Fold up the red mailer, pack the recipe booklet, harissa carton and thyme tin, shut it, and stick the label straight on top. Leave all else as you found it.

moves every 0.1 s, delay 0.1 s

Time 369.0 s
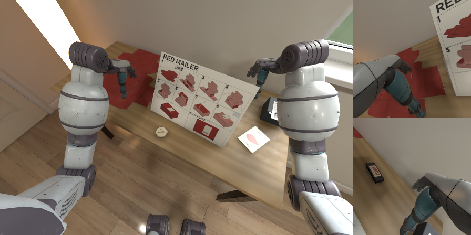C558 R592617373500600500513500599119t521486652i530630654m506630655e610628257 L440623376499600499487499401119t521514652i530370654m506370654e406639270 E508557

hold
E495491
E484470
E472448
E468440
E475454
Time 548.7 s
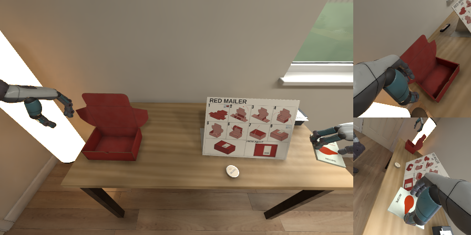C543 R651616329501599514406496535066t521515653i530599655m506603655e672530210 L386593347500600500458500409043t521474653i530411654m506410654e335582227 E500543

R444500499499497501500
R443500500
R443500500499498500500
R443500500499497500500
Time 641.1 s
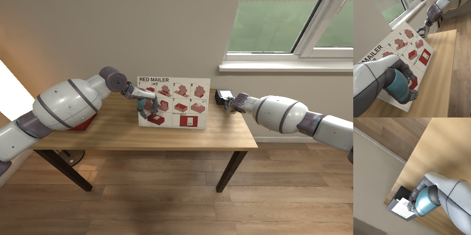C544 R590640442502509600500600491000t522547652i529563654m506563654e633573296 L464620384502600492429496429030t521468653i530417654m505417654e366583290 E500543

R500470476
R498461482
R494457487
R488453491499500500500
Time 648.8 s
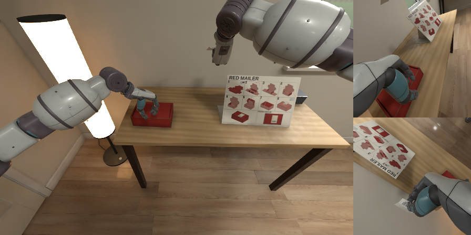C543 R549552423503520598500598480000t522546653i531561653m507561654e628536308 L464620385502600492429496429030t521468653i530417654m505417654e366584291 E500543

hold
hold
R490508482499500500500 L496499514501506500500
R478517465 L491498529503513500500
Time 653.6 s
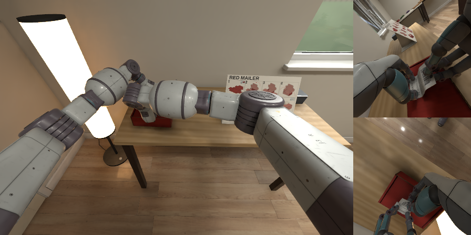C543 R466628405506540591501591459000t523546653i531561653m507561654e562569330 L467634425500600505400501491030t521468653i530417654m505417654e406580319 E500543

L500504500t501495500i500502500m500502500
Lt501492499i500504499m500503499
hold
Rt502510497i498491496m500494496 Lt500495499i500502500m500501500
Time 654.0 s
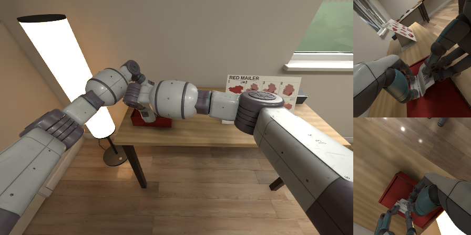C543 R466628405506541591501591459000t523545653i531561653m507561654e562569330 L467634425500600505400500491025t522465653i530420654m505419654e406581319 E500543

Rt500503499i499497499m500498499 L501504500500499501500t499504501i500497501m500498501
Rt500499500i501500500m500501500 L502504500499499503500t499505501
Ri501501500 Lt499506501i500496501
Ri501501500m500501500 L500504501500500501500t500505501i500495501
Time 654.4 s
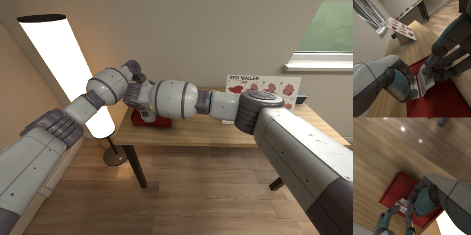C543 R466628405506540591501591459000t523544653i531562654m507562654e562569330 L467634426497600505401498490026t521466653i530421653m505418654e407580320 E500543

Rt500499500i500501500m500501500 Lt500504501i500494502m500499500
Rt500497500i500503500m500503500 L500501501500500500500i500494502
Rt499492500i500513501m500510500 Li500494502
Rt499492500i500515501m500513500 Lt500498499i500494501
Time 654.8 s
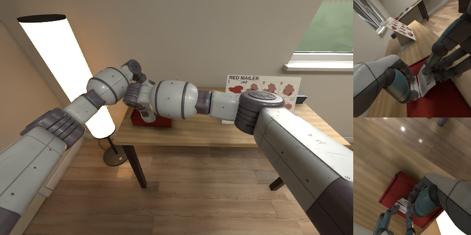C543 R466628405506540591501591459002t523542653i531565654m507565654e562569330 L467634426497600505400498490032t521470654i530418655m505417654e407580320 E500543

Rt499495500i499517500m499512500 L500502500
Ri498512499m499507500
Rt500501500i498509499m499504500 Lt500499500i500495501
R500501501t500502500i498505500 L500503501
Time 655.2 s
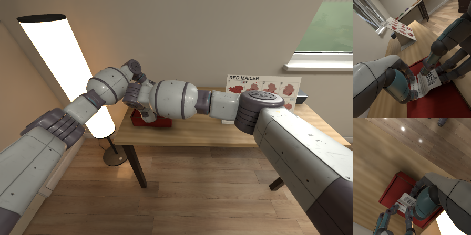C543 R466628405506540591501591460025t522536653i530582653m506579654e562569330 L468634425497600505400498490031t521468653i530416655m505417654e407580320 E500543

R500501502i499501501 L500506501500500501500
Ri500497501
Ri501494501m500501501 L499507501i500497501
Ri501494500m500500501
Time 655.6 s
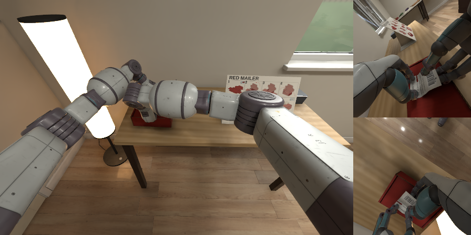C543 R466628405506540591501591459024t522537653i529584654m506579654e561569331 L468634426497600505400498490030t521468653i530416655m505417654e407580320 E500543

Ri501495500
hold
hold
Rm500499500
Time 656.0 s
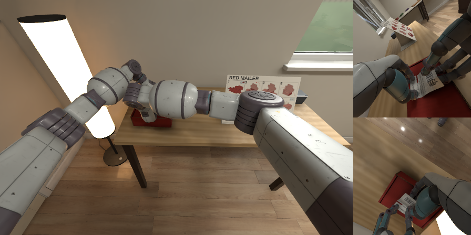C543 R466628405506540591501591459021t522537653i530578655m506579655e561569331 L468634426498600505400498490030t521468653i530417655m505417654e408580320 E500543

R501502503
hold
hold
hold
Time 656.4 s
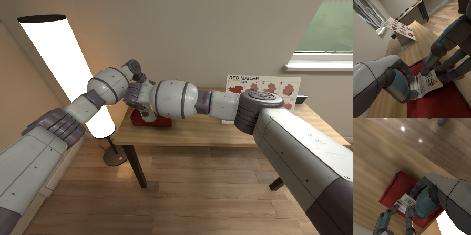C543 R466628406506540591501591459020t522537653i530578654m506578655e562569331 L468634426498600505400498490030t521468653i530416655m505417654e408580320 E500543

R500501500
R500501497 Li500497501
R500501496
R499501495
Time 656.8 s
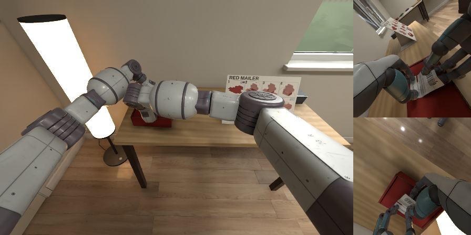C543 R467628404506540591501591460020t522537653i530578654m506578655e562569331 L468634426498600505400498490030t521468653i530417655m505417654e408580320 E500543

R499501495m501501500
R500501502 L500501501500500500500
Rm501501499
Rm500501499
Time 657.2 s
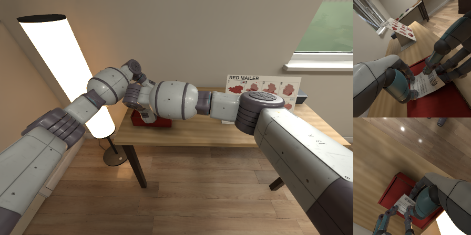C543 R467628404506540591501591459020t522537653i530578655m506578655e562569330 L468634426499600504400499491031t521468653i530415655m505417654e408580320 E500543

R500501501500500500500 Li500499500
hold
Li500500499
R500501501499500500500m500501501 L499502501
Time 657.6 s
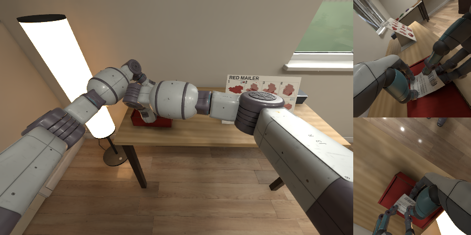C543 R466628404506541591500591459020t522537653i530578655m506578654e562569330 L468634426498600504400499491031t521468653i530415655m505417654e408580320 E500543

R500502502496500500500 L498504500
R500502502493500500500 L498505499i500501500
R500502503492500500500m499502501 L497505496
R500502504491500500500 L498505494
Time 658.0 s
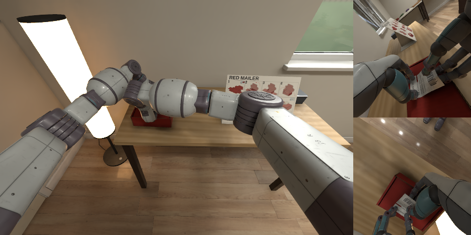C543 R466629404506547588500588453020t522537653i530578654m506578654e561569330 L468634426498600505400499490031t521467653i530415654m505417654e407580320 E500543

R500503504491500500500 L498505493500500501500i500502500
R500503503492500501500 L499505493
Rm500503501 L498505493t501500500i500501501
R499502501498500500500m500504501 L499505493
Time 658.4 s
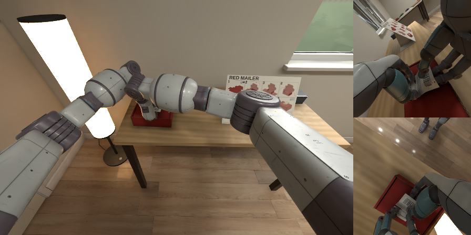C543 R467629405506557582499582443019t522537653i530578654m505577654e559569331 L467634423498600505400499490030t521467653i529417654m505417654e404582318 E500543

hold
Rm500505501 Lt501500500
hold
Rm500506502 Li501499500
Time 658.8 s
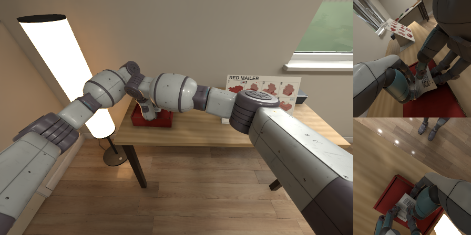C543 R467630405506558581499581442019t522537653i530578654m506576654e558569331 L467634422498600505400499490029t520467653i529418655m505417654e402582317 E500543

R500501500
R500500498 Lt502500500
R500499497m500506502 Li501499500
R499499495
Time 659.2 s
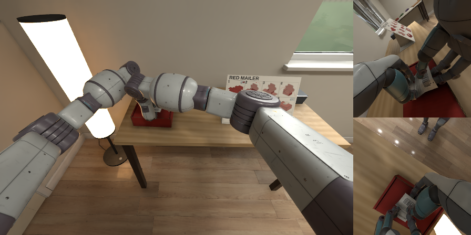C543 R467629405506558581499581442020t522537653i530578654m506578655e559569331 L467634422498600505400499490029t520467653i529417655m505417654e402582317 E500543

R499500495 Lt502500501i501499500
R499501494 L499505499
R499501494
R499501493m500502500
